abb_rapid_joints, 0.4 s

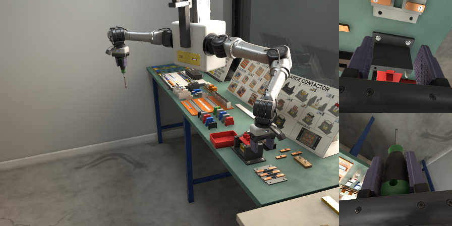R joints 98 56 -85 124 100 -97 -141, 418 -240 315, 0 0 -100, 48 -87 0, 31. L joints 65 90 -89 73 98 -67 49, 345 732 99, 0 0 -100, 92 -39 0, 61. Torso joints 391. Base. Camera 1296 1376 763, -55 -73 -40, -78 62 -7
T_ROB_R: MoveAbsJ [97.7,56.3,-84.9,124.0,99.8,-97.1,-140.6], vmax, fine, tool0;
T_ROB_R: g_MoveTo 31.4;
T_ROB_L: MoveAbsJ [65.0,90.0,-89.2,73.2,97.6,-67.0,48.6], vmax, fine, tool0;
T_ROB_L: g_MoveTo 61.4;
Set_torso [391.2];
Set_base [0.0,0.0,0.0];

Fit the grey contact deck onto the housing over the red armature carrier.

T_ROB_R: MoveAbsJ [97.4,56.4,-85.1,124.1,99.4,-96.8,-140.6], vmax, fine, tool0;
T_ROB_R: g_MoveTo 0.0;
T_ROB_L: MoveAbsJ [65.0,79.8,-95.3,51.3,106.1,-64.0,35.1], vmax, fine, tool0;
Set_torso [394.6];
